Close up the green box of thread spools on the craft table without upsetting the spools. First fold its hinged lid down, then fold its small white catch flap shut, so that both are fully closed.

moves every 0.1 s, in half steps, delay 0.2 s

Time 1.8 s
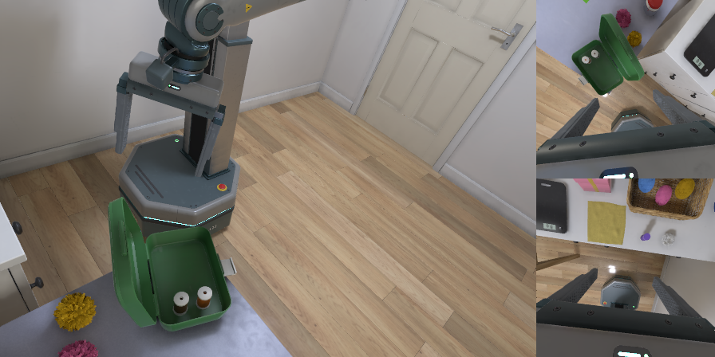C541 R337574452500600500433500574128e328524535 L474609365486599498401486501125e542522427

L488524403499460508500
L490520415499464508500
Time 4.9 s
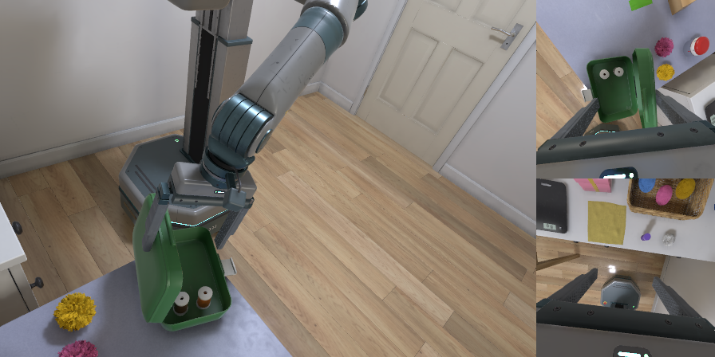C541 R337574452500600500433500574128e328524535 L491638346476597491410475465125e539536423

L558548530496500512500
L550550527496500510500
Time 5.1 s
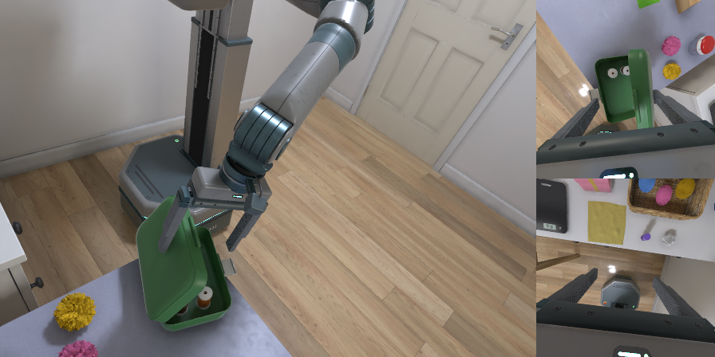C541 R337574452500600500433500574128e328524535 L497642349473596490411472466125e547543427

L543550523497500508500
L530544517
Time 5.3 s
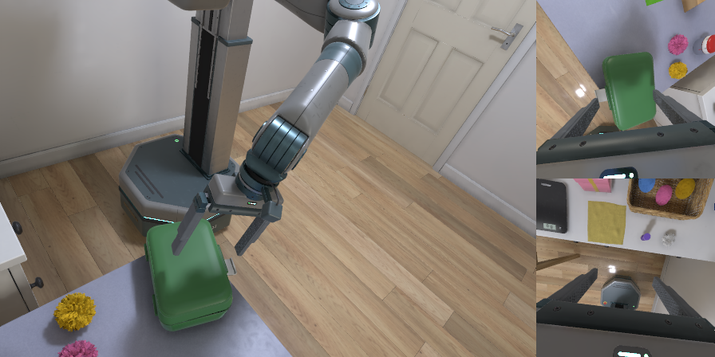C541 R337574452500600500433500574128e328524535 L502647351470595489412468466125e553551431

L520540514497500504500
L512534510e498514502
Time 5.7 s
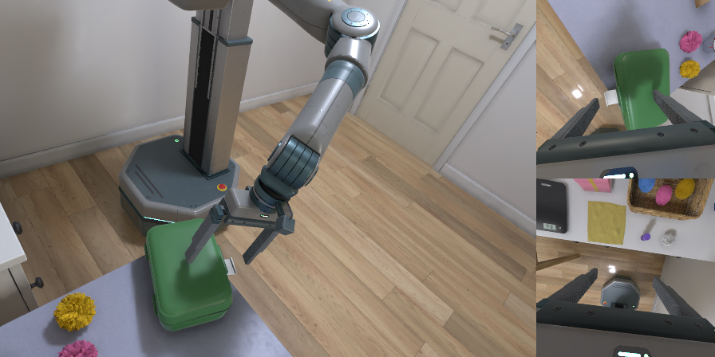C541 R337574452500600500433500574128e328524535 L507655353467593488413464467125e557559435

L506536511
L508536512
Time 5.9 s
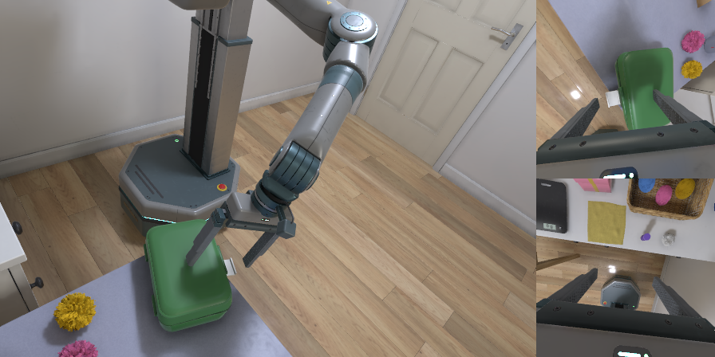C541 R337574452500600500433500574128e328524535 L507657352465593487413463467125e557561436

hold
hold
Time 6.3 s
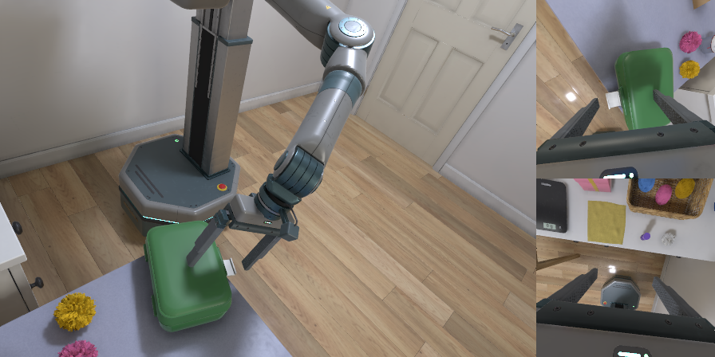C541 R337574453500600500433500574128e328524535 L507659352461591485415459468126e557565437

L506528513506498489493
L500532512502498500500
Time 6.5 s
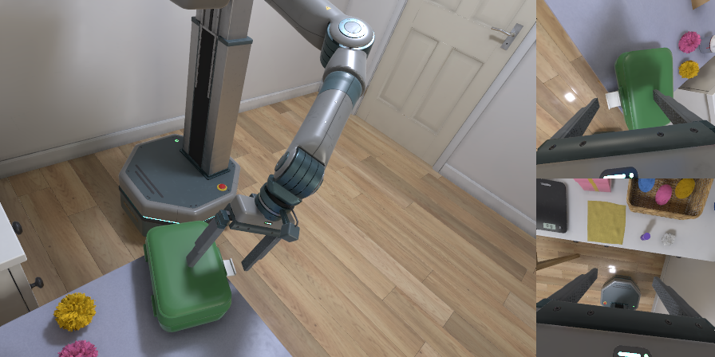C541 R337574453500600500433500574128e328524535 L507659352461591485415458469126e557566437

L500538512498498512500
L496542512495498519500
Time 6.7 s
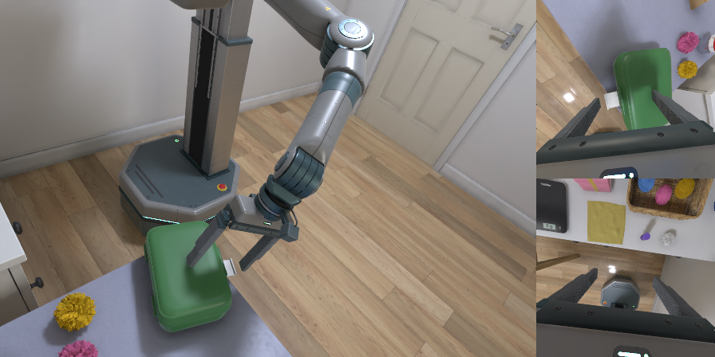C541 R337574453500600500433500574128e328524535 L507659352460590485415457469119e557566437

L494542509494498521500
L496538510498498510500
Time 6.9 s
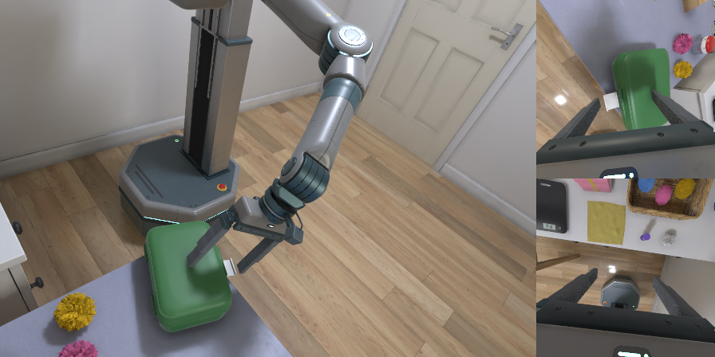C541 R337574452500600500433500574128e328524535 L506660352452586482419449470120e559570439

R499498504 L498532512502498498488
L502526512
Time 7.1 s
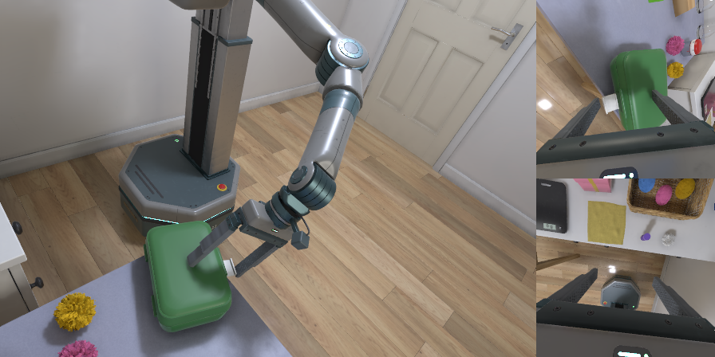C541 R337574452500600500433500574128e328524535 L506661351445581480424441472121e560577443

L502522512509500485500
L508522513513500474500
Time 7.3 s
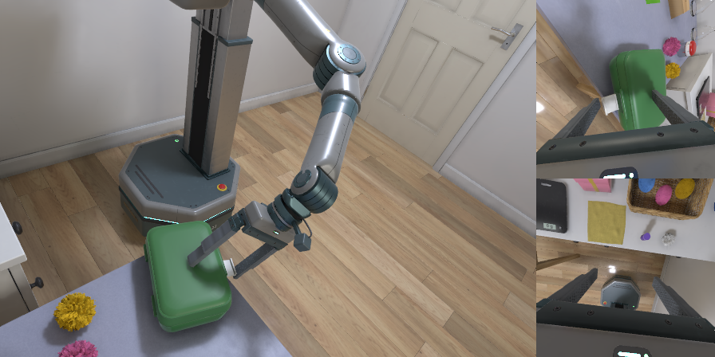C541 R337574453500600500433500574128e328524535 L505661351441577477428437473114e560581445

L508516513518500465490
L508512513519500459500
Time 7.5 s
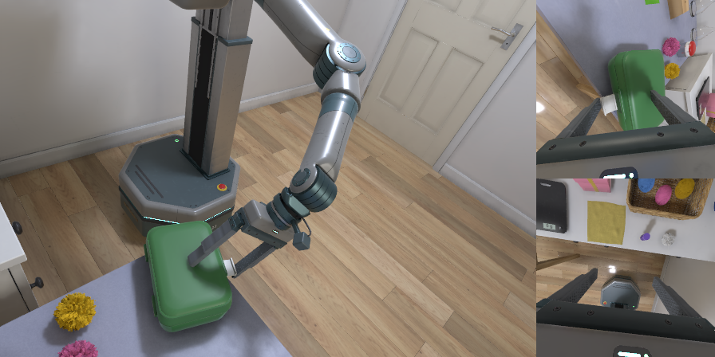C541 R337574453500600500433500574128e328524535 L505661351442578478427438473114e560581445

R500500498 L506510513519500459485
L504512513516500464500
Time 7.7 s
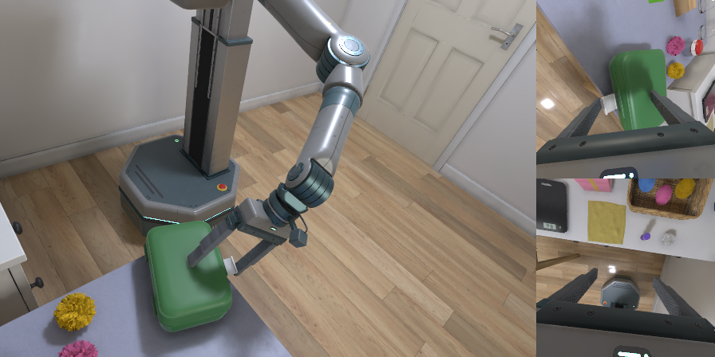C541 R337574453500600500433500574128e328524535 L505660351449584481422445470112e560576442

L506518513515500468489
L502518512513500474500
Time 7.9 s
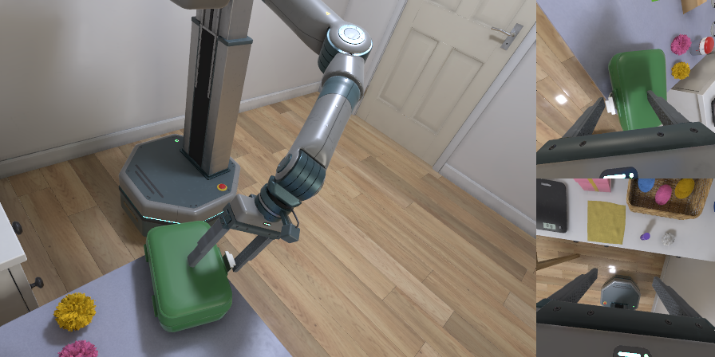C541 R337574453500600500433500574128e328524535 L505658351457589484417454469099e558569438

L504522513510500477490
R500500498 L500524512
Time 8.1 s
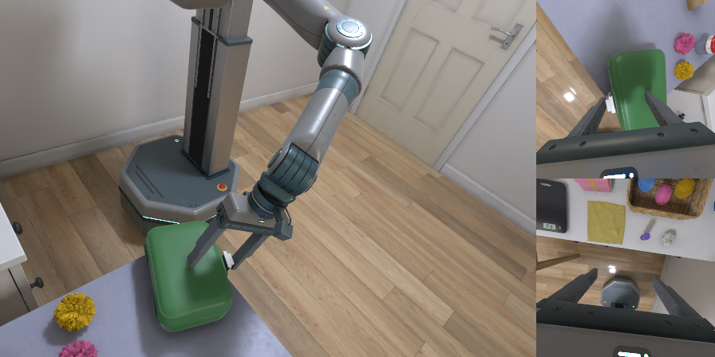C541 R337574453500600500433500574128e328524535 L504657351462592486414460468089e556566436

L502526512506500489484
L502526512
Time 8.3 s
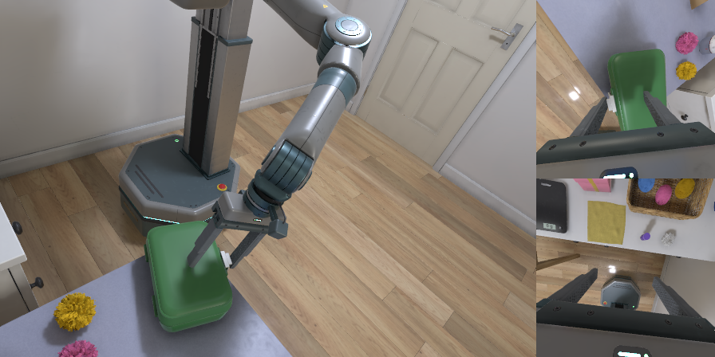C541 R337574453500600500433500574128e328524535 L503656351465593487413463467082e555565434

L502528512
hold
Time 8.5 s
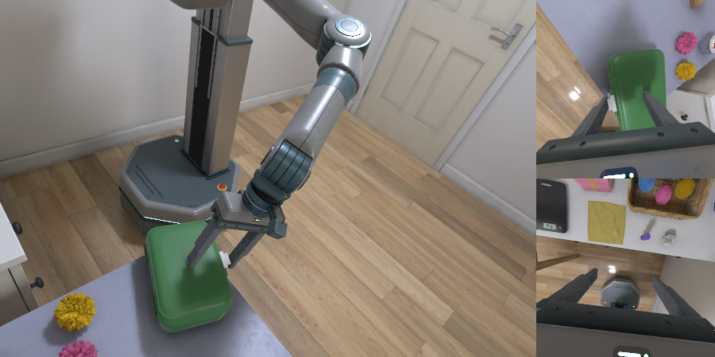C541 R337574453500600500433500574128e328524535 L503656350465593486413463467079e554565434

hold
hold
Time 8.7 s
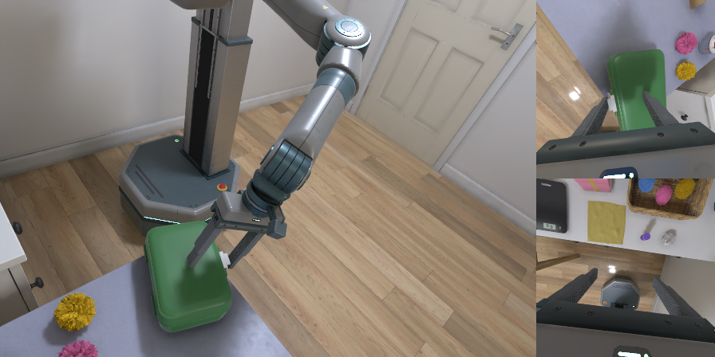C541 R337574453500600500433500574128e328524535 L503656350465593487413463467079e554565434

hold
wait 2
L506514515506500489510
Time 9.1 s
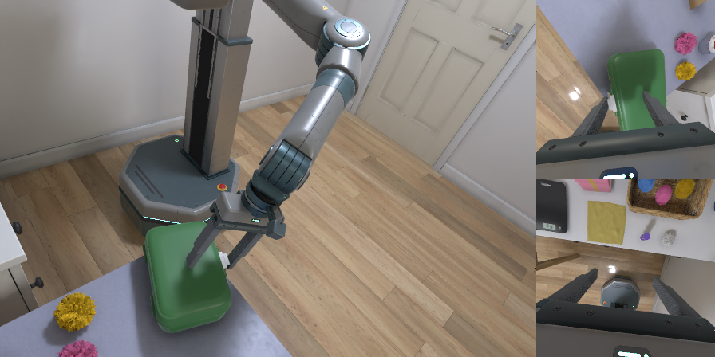C541 R337574453500600500433500574128e328524535 L503656350465593487413463467079e554565434

L508502515
L511484516506500491500e499458492
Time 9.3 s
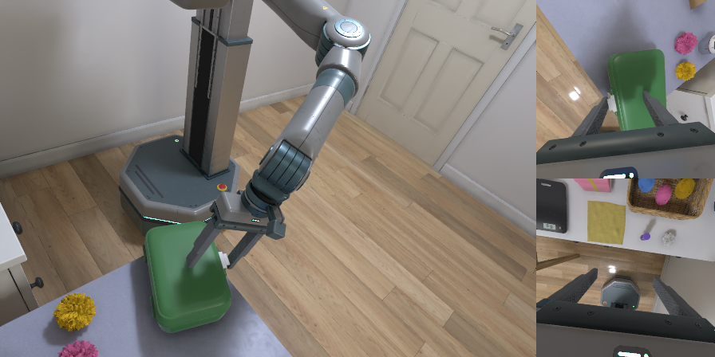C541 R337574453500600500433500574128e328524535 L503656350465593487413463467079e554565434

L515472519e496424485
L517460519
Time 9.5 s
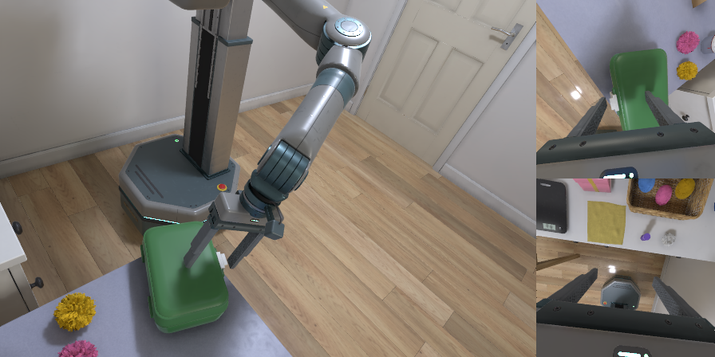C541 R337574452500600500433500574128e328524535 L503656350466593487413464467089e554564434

R501496508 L519450517501500496492
L523450518500500498500
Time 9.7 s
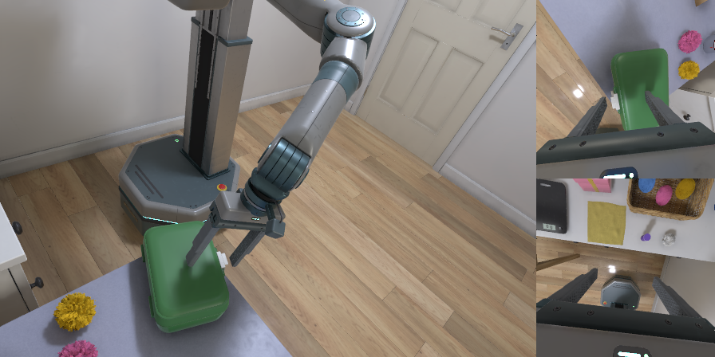C541 R337574451500600500433500574128e328524535 L504655351468594489412467466089e554558433

R499500504 L528444517500500500506
L537426522
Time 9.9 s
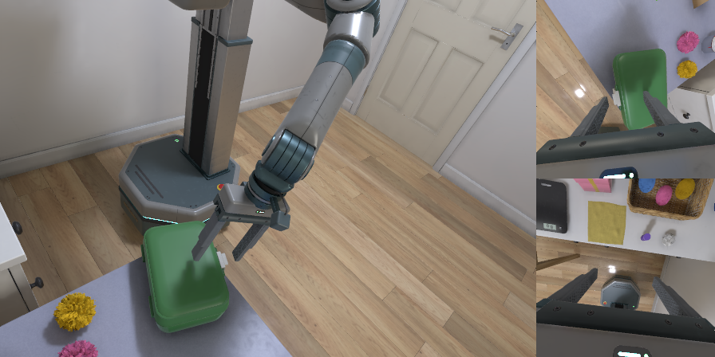C541 R337574452500600500433500574128e328524536 L505652352469594489412467466081e551545430

R504498503 L547404522500500498540
L551388525502500498540
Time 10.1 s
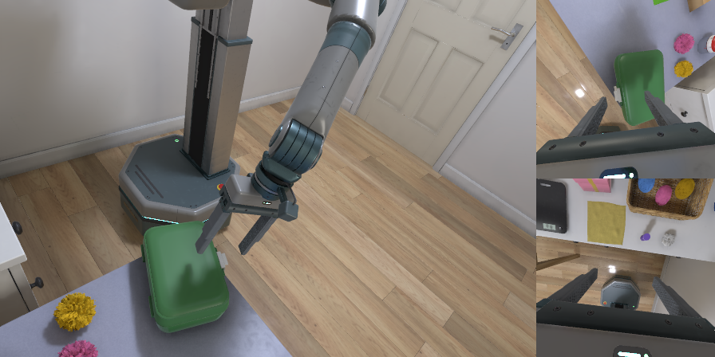C541 R336574452500600500433500574128e328524536 L508645353469594489412467466087e550536429

L545390524502500500511e518434536
L535410520e525462535
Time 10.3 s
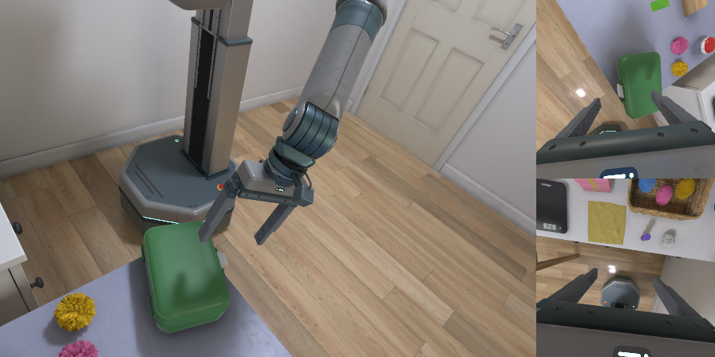C541 R337574452500600500433500574128e328524535 L512636355469594488412467466127e550527431

L524436514e524486526
L513466508e512498512
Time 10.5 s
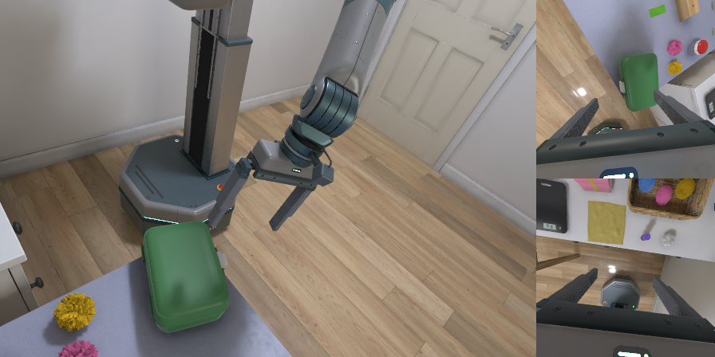C541 R337574452500600500433500574128e328524536 L516627356469594489412467466128e551519435

L506486503e504506501
Le499508496
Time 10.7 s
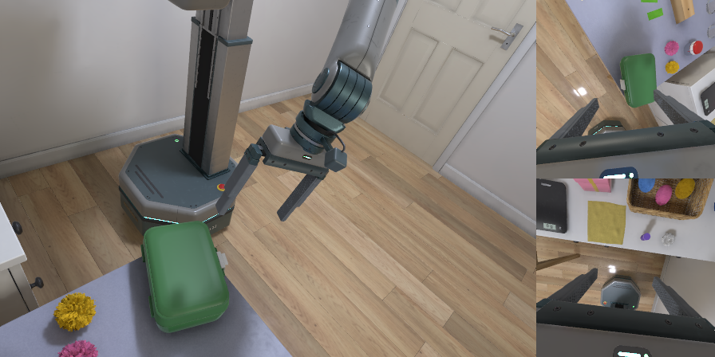C541 R337574452500600500433500574128e328524536 L518621357469594489412467466128e554516438

hold
hold
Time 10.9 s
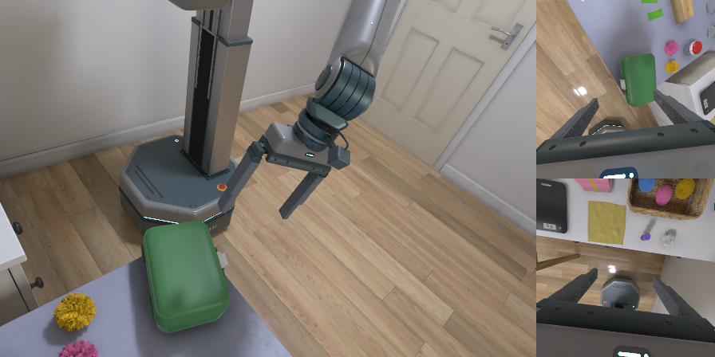C541 R337574452500600500433500574128e328524535 L519621357469594489412467466128e555516439

hold
hold
hold
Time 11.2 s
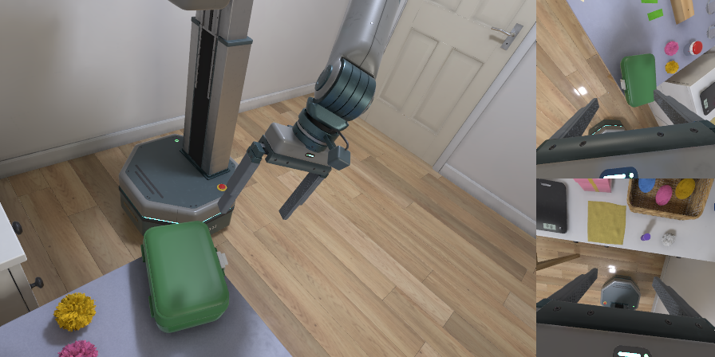C541 R337574452500600500433500574128e328524535 L519621357469594489412467466128e555516439

hold
L497498504
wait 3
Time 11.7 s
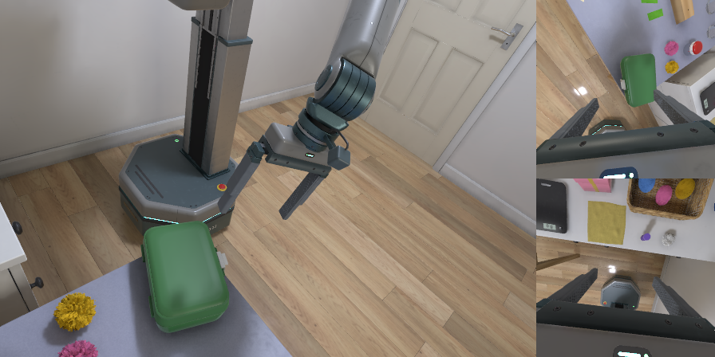C541 R337574452500600500433500574128e328524535 L518621357469594489412467466128e555516439

hold
hold
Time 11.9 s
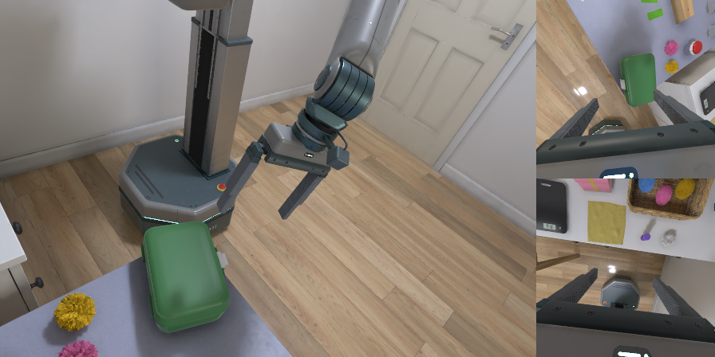C541 R337574452500600500433500574128e328524536 L518621357469594489412467466128e554516439

hold
hold
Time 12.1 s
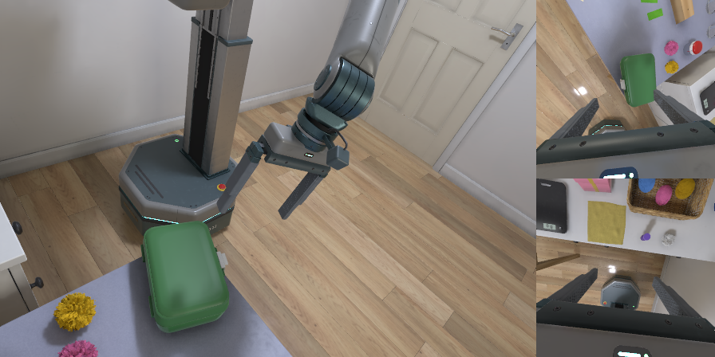C541 R337574452500600500433500574128e328524536 L518621357469594489412467466128e554516439

hold
hold
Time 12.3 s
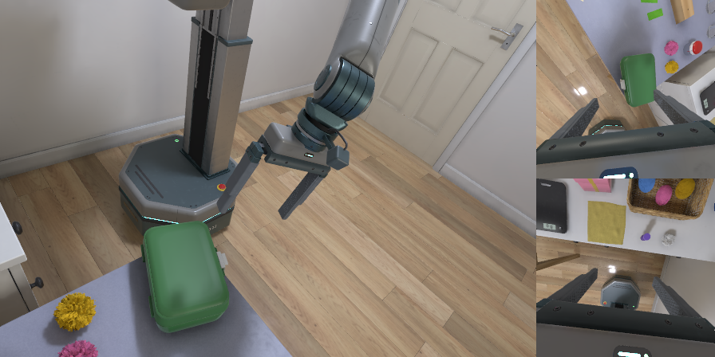C541 R337574452500600500433500574128e328524536 L518621357469594489412467466128e554516439

hold
hold
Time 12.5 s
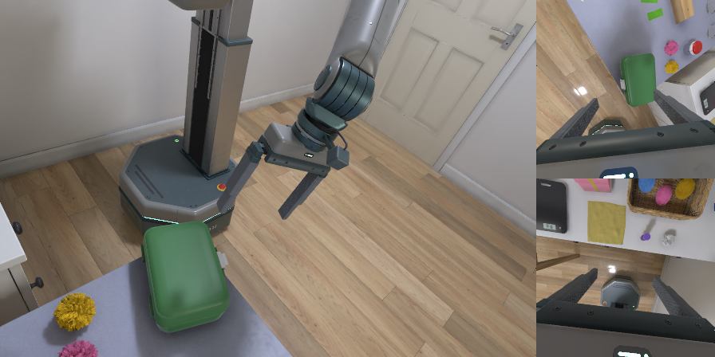C541 R337574452500600500433500574128e328524536 L518621357469594489412467466128e554516439

done
